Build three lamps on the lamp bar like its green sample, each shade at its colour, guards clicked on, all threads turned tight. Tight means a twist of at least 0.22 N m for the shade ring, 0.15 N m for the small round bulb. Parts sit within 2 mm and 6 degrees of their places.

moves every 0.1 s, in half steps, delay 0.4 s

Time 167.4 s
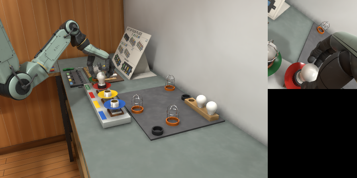C524 R457596519500600499588501547048t520523648i531590650m508590650r487548579e392576435

R502500500502432500500
R502500500500432500500
R502500500500428500500
R500500500500422502500
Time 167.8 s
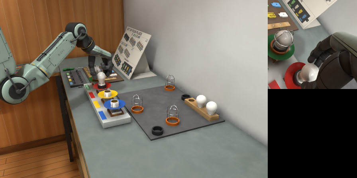C524 R456596519500600499558500582048t520523648i531590650m508590650r487548579e393576433

R502498500500422502500t500502500i500499500m500498500
R502498498500424502500t500504500i500496500m500495500
R502500498500430502500t500504500
R500500500500450502500t500504500i500496500m500495500
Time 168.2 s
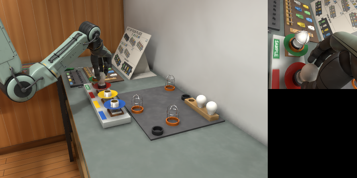C524 R457596519501600500507500600048t520523648i531590650m508590650r487548579e402574438

R500500500498474502500t500503500i500496500m500501500
R500500500498500502500t500501500i500499500m500499500
R500502498500524500500t500505499i500499500m500497499r500500498
R498502498500554500500t500510498i499497499m500494498r500500496
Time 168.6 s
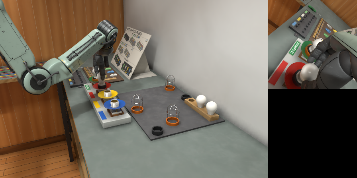C524 R457596519501600501455500589041t520526648i531586650m508586650r487548579e413570445

R498502500500578500500t501510498i499496499
R498500500500584500500t502510498i499494499m500494498r500500496
R498500500500580500500m500494499r500500497
R498500502500576498500r500500497
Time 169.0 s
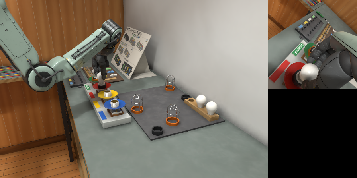C524 R457597518500600500468500595038t519528648i531585650m508585650r487548578e409571442

R498500502500574498500r500501497
R498502500502570498500
R498502500500568498500r500501497
R498500502500568500500
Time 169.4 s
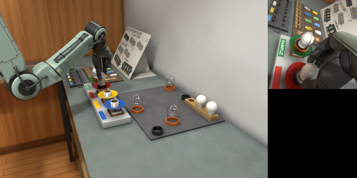C524 R457597518499600499521501598038t519528648i530585650m508585650r487548574e397575435

R498500502500570500500r500501497
R500500502500570498500
R500502502498570498500
R498500502498572500500r500502499
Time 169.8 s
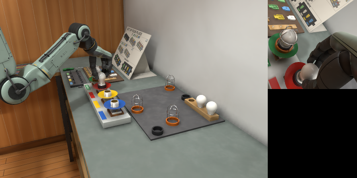C524 R457597519499600500572500569038t519528648i530585650m508584650r487549570e391576432

R500500504500576500500t501508499i500496499m500496499r500501500
R500502504500576500500t500503500i500499500m500498500
R500500502498568500500t500499500i500501500m500501500r500499501
R500500502498514500500r500499500
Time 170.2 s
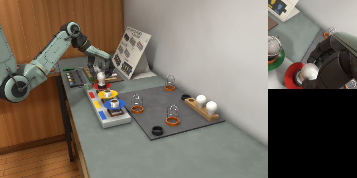C524 R457597519500600500596500529038t520528648i530585650m508584650r486550568e392575438

R500498502498452502500t501499500i500501500m500501500
R498498498498424502500i500501500m500501500
R498498496500422500500t500498500i500503500m500503500
R500498498502424500500
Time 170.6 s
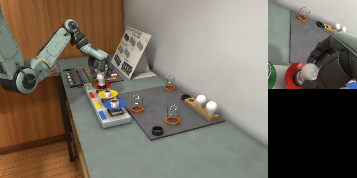C524 R457597519501600500599499484040t519526648i531585650m508586650r487551568e394573447

R500500500502426500500i500502500
R500500500502428498500t500499500m500501500r500499503
R500500500502430500500t500499500m500501500r500499506
R500500498502430500500r500499506
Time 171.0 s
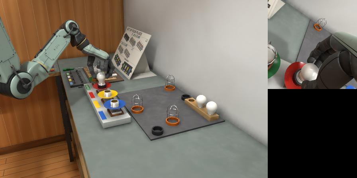C524 R457596519500600499591501540045t519525648i531588650m508588650r487550568e392575436

R500500498502430500500t500499500r500499507
R502500500500432500500i500501500r500499506
R502500500500430500500
R502500500500426502500r500500503
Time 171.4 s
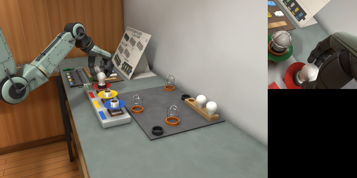C524 R456596519500600500563500578046t519524648i531589650m508589650r487549572e392576432

R502498500500422502500m500499499
R502498500500422502500t500503500i500496500m500496499
R502500500500424502500t500504500i500495500m500495500
R502500500500440502500i500495500
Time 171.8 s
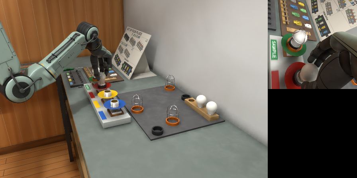C524 R457597519501600500507500600047t519523648i531590650m508590650r487548579e400574437

R500498498498460502500t500504500i500496500m500501500
R500500498498486500500t500499500i500499500m501500500
R500502500500512500500t500503499i500498499m500497499r500500499
R498502500500542502500t501508499i499496499m500495499r500500496
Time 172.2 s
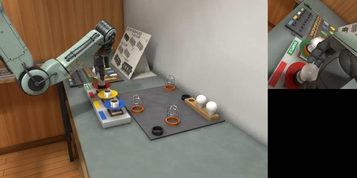C524 R457597519500600501455499589040t519526648i531586650m508586650r487548580e412570444

R498502500500568500500t501511498i499495499m499494498
R498502500500582500500m500495499r500500496
R498500500500582500500i499495499m500494499r500500497
R498500500500578500500r500500497
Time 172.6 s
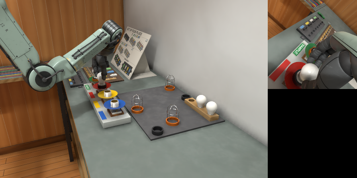C524 R457597519500600500462500592039t519527648i531585650m508585650r487548579e411571443

R500502500500576498500r500500497
R500500500500572498500r500501497
R498500500500570498500
R498502502500568498500r500501497
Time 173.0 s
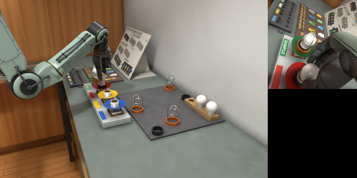C524 R457597519499600500514500599038t519528648i530584650m508585650r487549574e398575435

R500502502500568500500
R500500502500568500500
R498500502500568500500r500501498
R500502502498572500500
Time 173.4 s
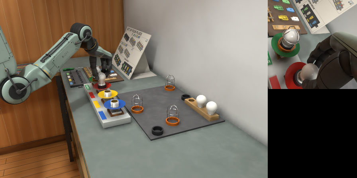C524 R457597519500600500563500578038t519528648i530584650m508585650r487549571e392576432

R500500502498574500500
R500500502498576500500t501506499i500497500m500497499
R500502502498576500500t500501500i500499500m500499500r500500501
R500500502498558500500t500499500i500501500m500501500
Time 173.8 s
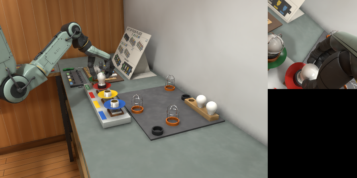C524 R457597519500600501593500536038t519528648i530584650m508585650r487550568e392575437

hold
R500500500498500502500t501499500i500502500m500501500
Rm500501500
R498500500500498500500t500497500i500503500m500503500
